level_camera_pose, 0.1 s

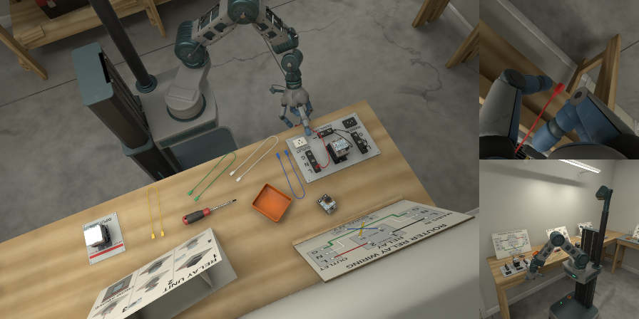R 149 1184 644, 10 85 -52, 96 5 28, 31, tips 0 -26 157, -24 0 99, 0 24 156, -126 0 136. Base. Camera 1996, -7 92 38, 100 7 0
R537796411510585448596505528031t500500500i500500500m500500500r500500500 B500500500

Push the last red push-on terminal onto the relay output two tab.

R537797410514586452594504533033m500502501
